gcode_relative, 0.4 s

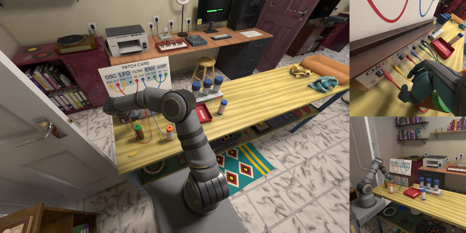R 529 191 85, 22 30 -93, 18 -95 -27, 10, tips 14 23 91, 14 56 92, 6 37 62. Base. Camera 11 131 669, 59 -24 -77, -37 -93 0

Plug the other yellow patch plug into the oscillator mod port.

G91 G1 X-27.6 Y45.0 Z8.9 A-3.2 B-1.4 C18.2 S9.7
